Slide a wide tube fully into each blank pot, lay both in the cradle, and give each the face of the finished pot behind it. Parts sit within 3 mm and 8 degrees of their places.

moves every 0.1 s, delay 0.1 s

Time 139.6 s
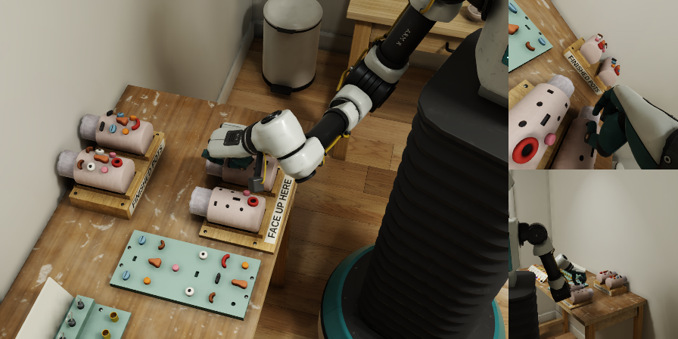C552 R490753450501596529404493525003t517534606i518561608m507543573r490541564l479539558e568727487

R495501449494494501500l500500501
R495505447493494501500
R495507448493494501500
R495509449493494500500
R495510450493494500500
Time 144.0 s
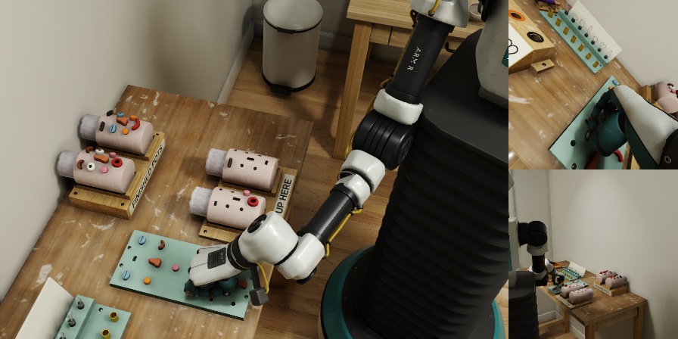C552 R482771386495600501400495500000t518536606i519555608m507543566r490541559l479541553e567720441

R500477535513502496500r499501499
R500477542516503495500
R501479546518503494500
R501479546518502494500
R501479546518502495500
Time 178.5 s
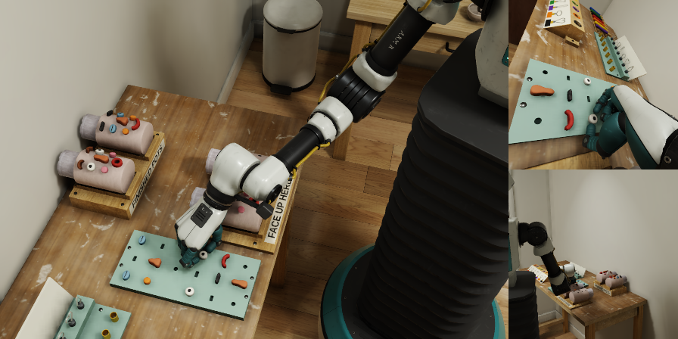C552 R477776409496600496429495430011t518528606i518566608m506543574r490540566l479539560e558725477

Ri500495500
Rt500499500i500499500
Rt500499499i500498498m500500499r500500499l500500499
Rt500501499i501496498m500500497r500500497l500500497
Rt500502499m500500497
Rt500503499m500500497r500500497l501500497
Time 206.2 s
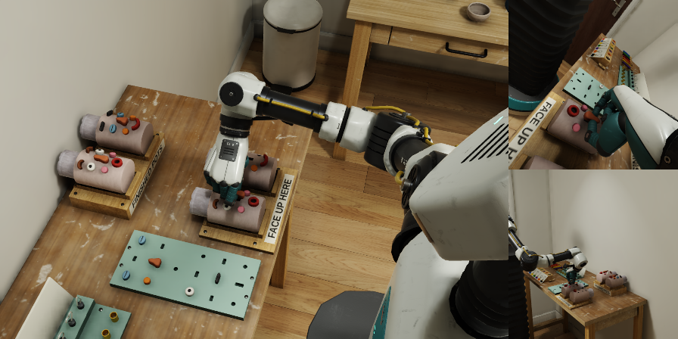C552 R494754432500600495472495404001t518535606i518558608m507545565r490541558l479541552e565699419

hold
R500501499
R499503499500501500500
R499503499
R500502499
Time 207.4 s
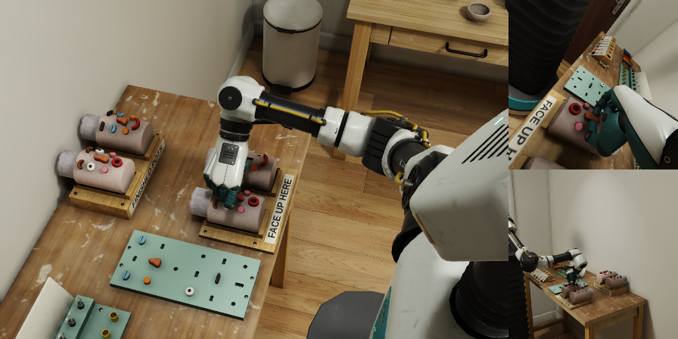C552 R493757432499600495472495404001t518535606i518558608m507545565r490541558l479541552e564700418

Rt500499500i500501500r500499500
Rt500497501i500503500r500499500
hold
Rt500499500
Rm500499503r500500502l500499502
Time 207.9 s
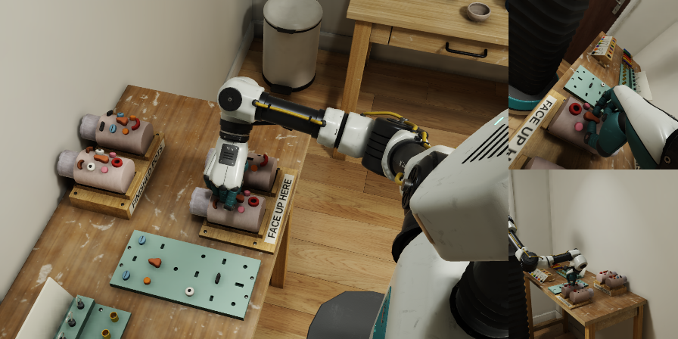C552 R493757432499600495472495404005t517532607i518560608m507545565r490541558l479541552e564701418

R500494499t500501499
R500490499
R500487499i500501500m500500503r500500502l500500502
R497487496t500494500i499506499m500500504r500499504
R487487490500500501500i499506500m500500505r500499504
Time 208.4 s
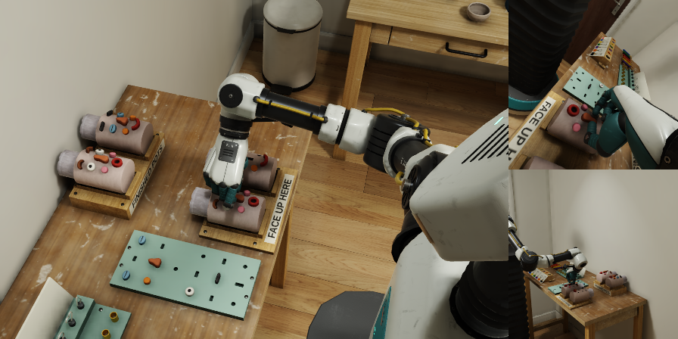C552 R493754432499600495472495404005t518533606i518561608m507544568r490541560l478540555e565699419

R476490483500500502500r500500504l500500502
R465496477501500503500r500500502
R459502473501500504500m499500501r500500502l500500502
R457506471501500504500
R458509471502499503500m500500501l501499502
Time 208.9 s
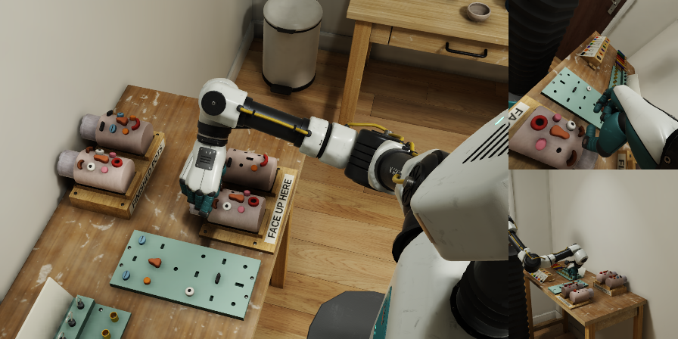C552 R480751423495600496472494404014t518527606i517567608m506544573r490540565l478540557e555706413

R458511471502499503500
R458512472501500504500
R460514473501500504500
R461516473502500504500
R461518473502500504500
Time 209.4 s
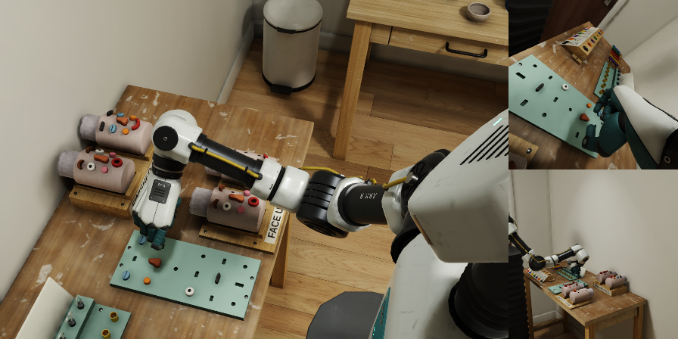C552 R459757410490599497473494404014t518527606i517567608m506544574r490540566l479539559e534714396

R463518475501500504500
R470520479501500503500
R478520484
R488517491501500502500
R496511496
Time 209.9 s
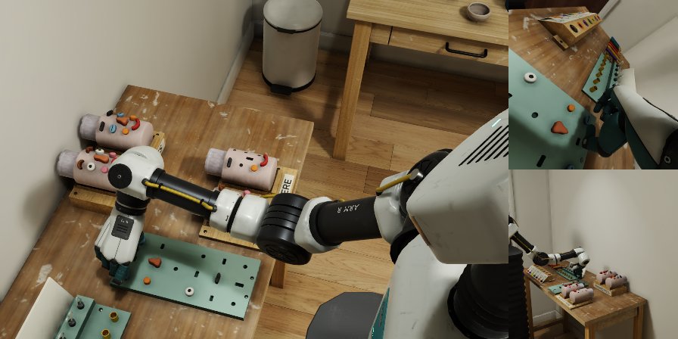C552 R439769397485599499473495404014t518527606i517567608m506544574r490540566l479539559e518712384

R501505499
hold
hold
hold
R500503499
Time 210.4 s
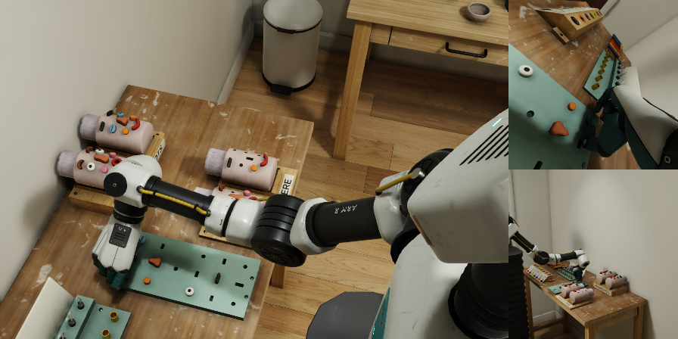C552 R438773397483599499474495404014t518527606i517567608m506544574r490540566l479539559e516711383

R500507499
R500506499
R501502499
hold
R501499499t500505501i501495500
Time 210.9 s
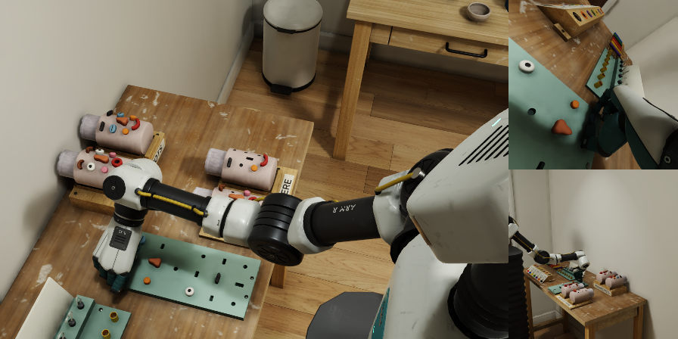C552 R438775397483599499473495404014t517527606i517567608m506544574r490540566l479539559e515710383

hold
Ri500495500
Rt500502500i500495500
Rt500499499i500498499m500500499
Rt500501498i501497498m500500497r500500497l500500498
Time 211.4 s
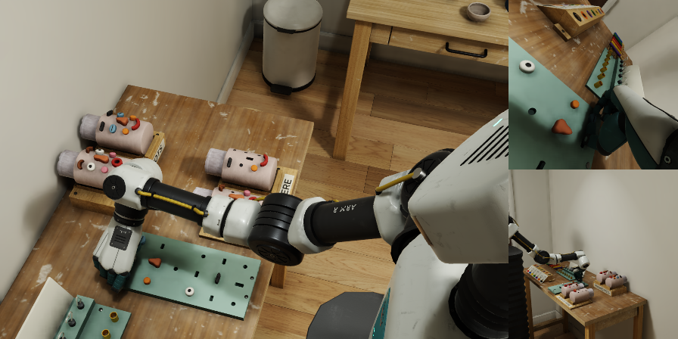C552 R438775397483599499473495404007t517530607i518562608m506544574r490540566l479539559e515710383

hold
R501499499t501504499i501496499m500500497r500500497l501500497
R501498499m500500497r500500497
R501495499i500496499m500500497r500500497l501501498
R501491499m500500497r500500497l500500498
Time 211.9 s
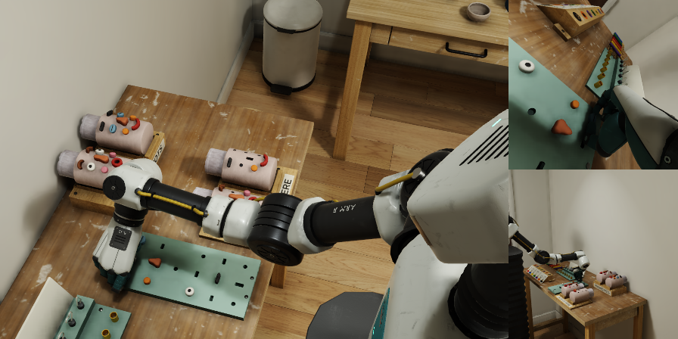C552 R438775397484599499473495404006t518531606i518561608m507544569r491540562l479539556e515710383

R501487500
R504485501501500499500m500500497r500501498l500501498
R511480509503500499500
R520475517506500498500
R529473526508500498500t499502499m500501499r499501499l500501499
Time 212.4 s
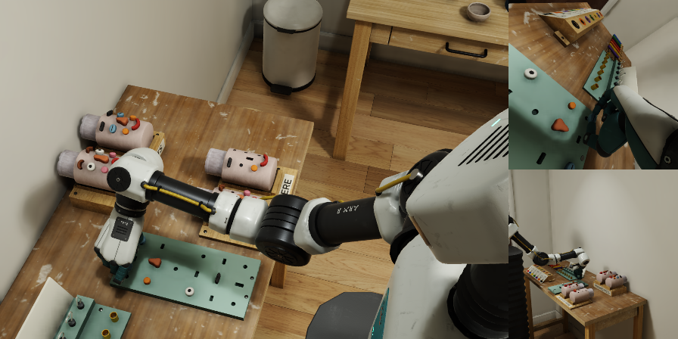C552 R441768400485599502473498404006t518532606i518561608m507544565r491541559l479541553e518712384

R534474531509500497500
R536475533510500497500
R536476533510501497500
R537479534510501497500
R538482534510500496500
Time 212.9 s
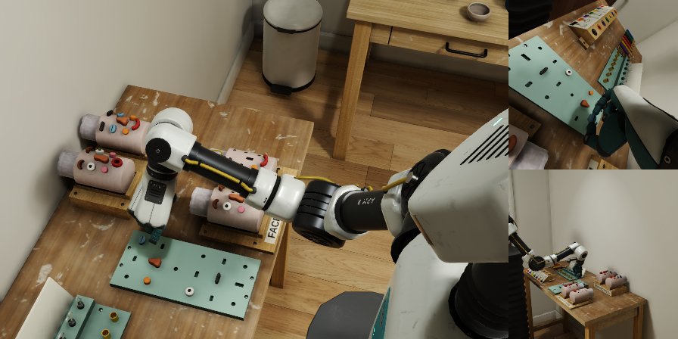C552 R459756417489597520473516405006t518532606i518561608m507545564r490541558l479541552e534715394

R538485535510500496500
R539487536510500497500
R539487535510501497500
R538488535510501497500
R538494535510500497500
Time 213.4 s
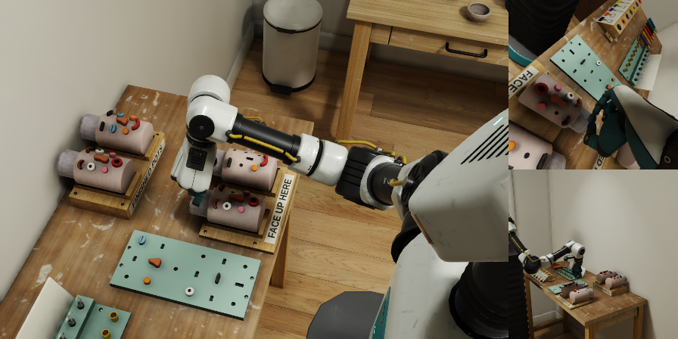C552 R479749437495593537474535410006t517532606i518561608m507545564r490541558l479541552e553710409

R536502533509500497500
R529512528507500498500
R522518523505500498500
R513517515
R505511508
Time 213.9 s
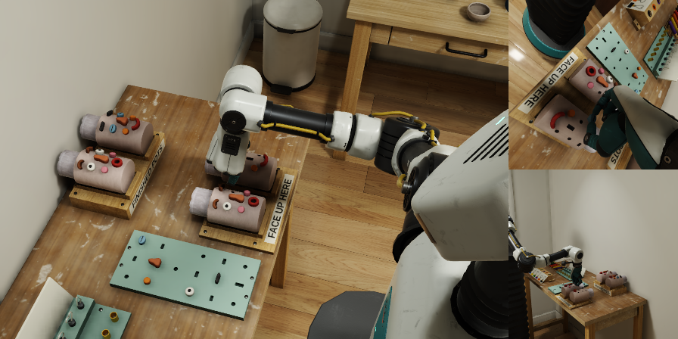C552 R495754453499587548475547415006t517532606i518561608m507545564r490541558l479541552e569700418

R501505502
hold
hold
hold
R499499499
R498499500500500501500
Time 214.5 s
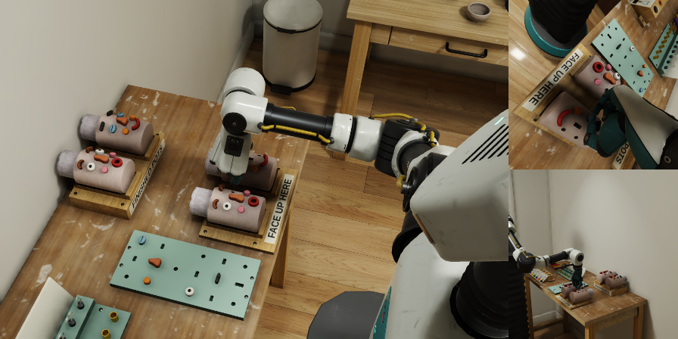C552 R496756455499587549475547415006t517532606i518561608m507545564r490541558l479541552e570701417

R498500500
R500501500
R501502501
R501502501
R500501500
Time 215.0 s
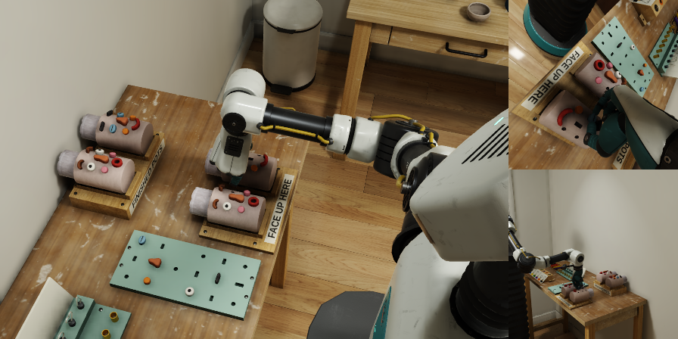C552 R496757455498587549475547415006t517532606i518561608m507545564r490541558l479541552e569701417

hold
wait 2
R500499500
R500500500t500501499i501496498r500501499
Ri500499500r500501500
Rt500499500i500501500r500499500
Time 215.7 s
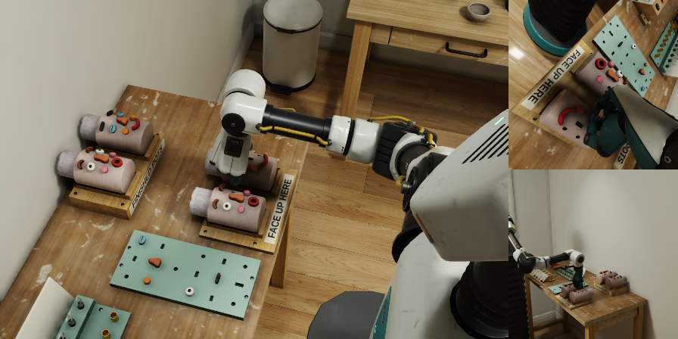C552 R496758456498587549475547415007t518532606i518561608m507545564r490542557l479541552e569702417

Rt500496501i500503500r500499500
Rt500495500i500504499
hold
Rt500499500m500499504r500500502l500498502
Rm500499507r500501504l500499504
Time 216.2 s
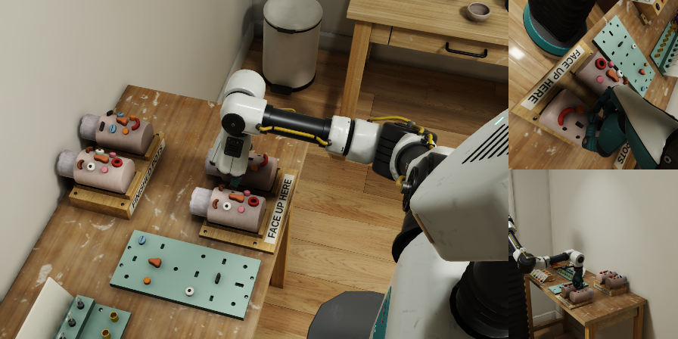C552 R495758456498587549475547415014t518527606i518566608m507545565r490541558l479541552e569702417

R500498499m500499507r500500504
R500494497m500500505r500500504l500500502
R499490494r500500503l500500502
R498487492m500500502r500500502
R496486490499501500500t500501500r500499503l501499503
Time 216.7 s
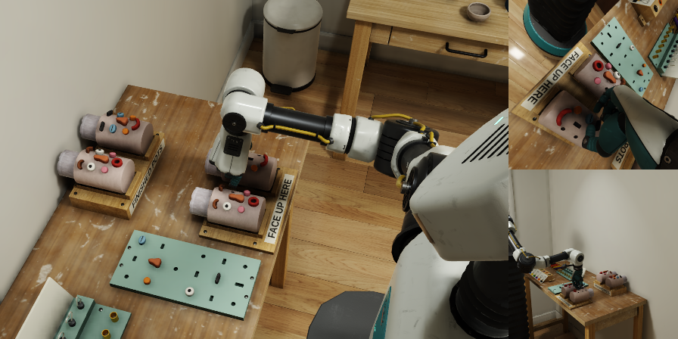C552 R495756454498587549475547415013t518527607i518566608m507544573r490541564l478540557e569701417

R490480483498503502500t500503499i500497499m500500499r500499501l501499501
R484476476497506505500t500502500i499500500m499500500r500500501l501499501
R477482469495510507500t500502499i500498499
R473493464494512508500t500503499i500497499m500500497r500500497l500500498
R470502461493513509500l501500497
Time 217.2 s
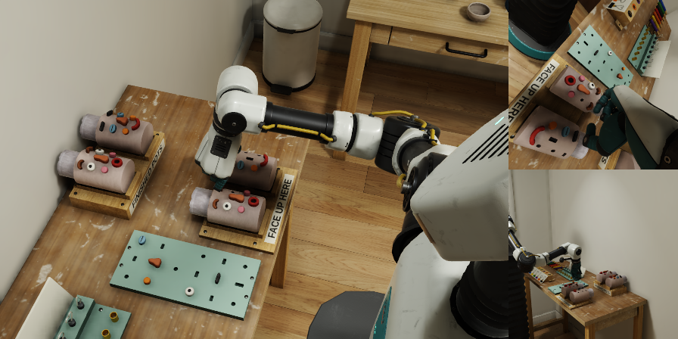C552 R487748443497590544463540416009t518530606i518565607m506543574r490540566l479539559e570700418

R470507461493513509500t500499500i500500501m500500501r500500501l500500501
R469510461493514509500t500499501m500500502r500500502l500500502
R469510461494514510500m500500502r500500502
R470511461494514510500m500500502r500500501l500500501
R471513461494513509500
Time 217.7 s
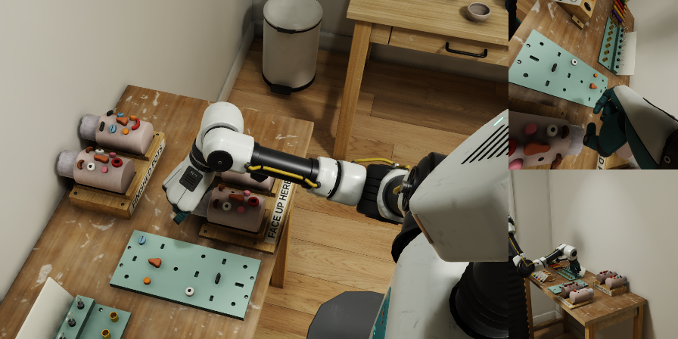C552 R471752423491593534437522425008t518530606i518564608m506543573r490540565l479539559e562715404

R471516462494513509500
R471519462494513509500
R472521463494513509500
R473521464494512509500
R477522469495510508500
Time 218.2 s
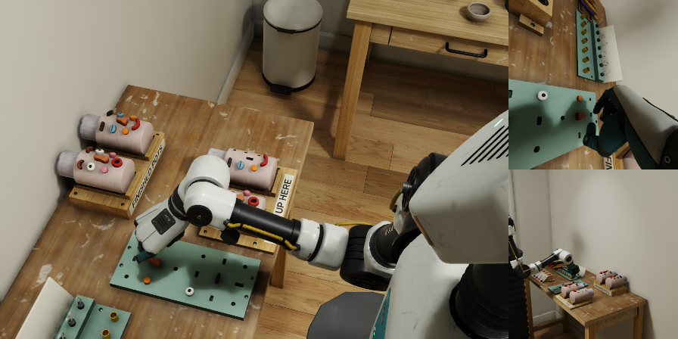C552 R455762403483595526419502441008t518530606i518564608m506543574r490540566l479539560e554727379

R483522477497508506500
R491519486498505503500
R497513494
R500505499
hold
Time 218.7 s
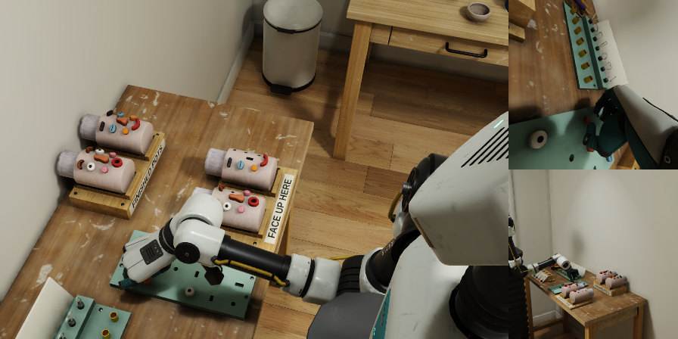C552 R449772395479595523414494449008t518530606i518564608m506543574r490540566l479539560e550730365

hold
hold
R500503500
R500507500
R500507500
R500503499500500501500
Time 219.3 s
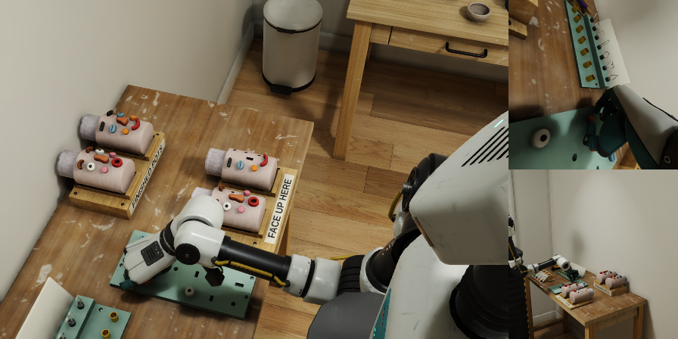C552 R449774395479595523414494449008t518530606i518564608m506543574r490540566l479539560e550730365

hold
R500500499
Rt500505500i500495500
hold
Ri500495500
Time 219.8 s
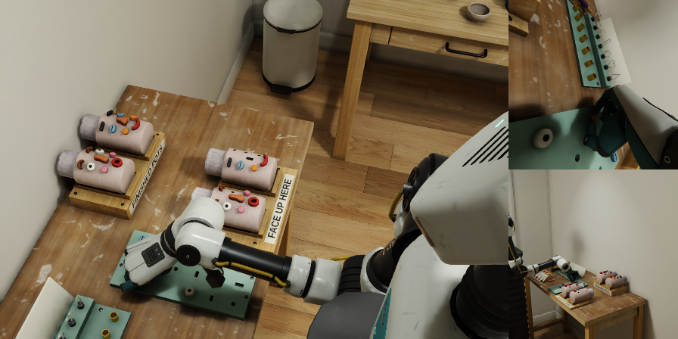C552 R449775395479595523414493449008t517530606i518564608m506543574r490540566l479539560e550730365

Rt500500501i500497500
Rt501499500i501498499m500500499r500500499
Rt501501499i501497498m500500497r500500497l501500497
Rt501501498
Rt501503499i500496499m500500497r500500497
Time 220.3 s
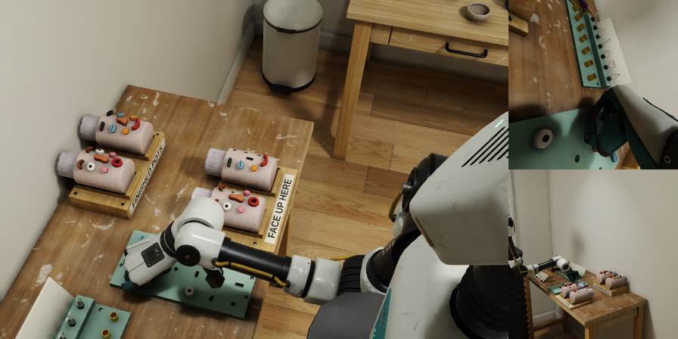C552 R449775395479595523414493449003t517534606i519560608m506543573r490540565l479539559e550730365

Rm500500497r500500497l500500497
R500495499m500500497r500500497
R501491499i501496499m500500497r500500497l500501498
R501487500t500504499m500500497r500501498l500501498
R502485502500499499500
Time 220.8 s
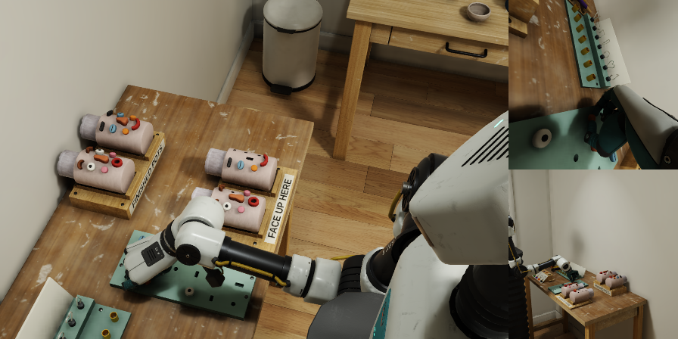C552 R449774395479595523414493449002t518534606i518558608m506543568r490540560l479539554e551730365

R508479511497498497500m500501498r499501499l500501499
R515472521494496495500
R523469531492494492500m500501498r500501499l500501499
R527469537490492491500
R529470539489492491500
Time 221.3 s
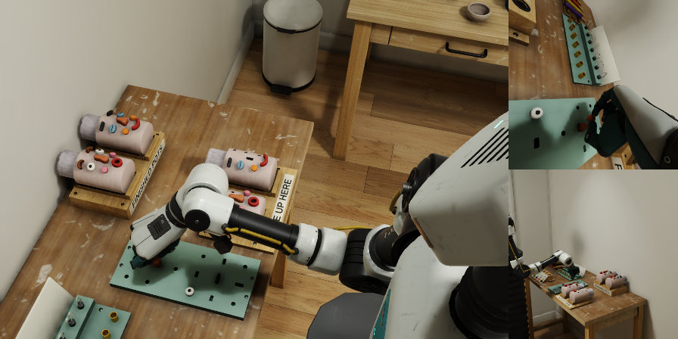C552 R455763403484598516417495445002t517534606i519558608m506544565r490541558l478541553e554726381

R530471539489493491500
R531475540488495493500
R532480541488498496500
R534484543488501498500
R535487544488502499500
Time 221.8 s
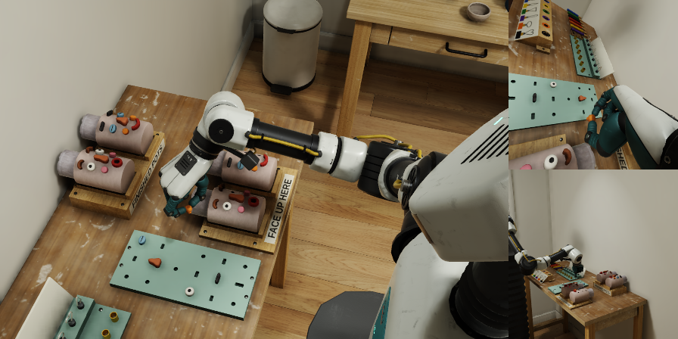C552 R472750424496600495422494438002t517534606i519558608m506545564r490542558l478541552e564705414

R535491543488503501500
R535493542490505504500
R536499542492507507500
R536505541494509510500
R536509540496510512500
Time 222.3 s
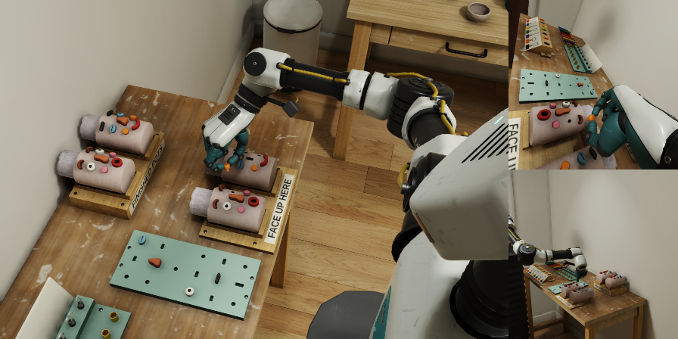C552 R490747447490597477419479446002t517534606i519558608m506545564r490542558l478541552e574684427

R534511538497511513500
R529513530498509511500
R520514519498506508500
R510512506499503505500
R502509496
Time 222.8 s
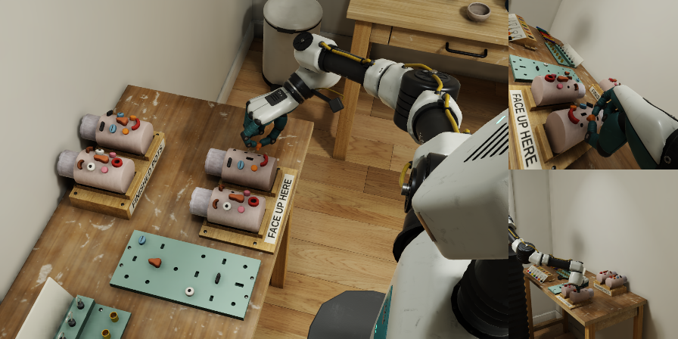C552 R506753465467591475417460461002t517534606i519558608m506545564r490542558l478541552e575683428

R499504494
hold
R500498498
hold
hold
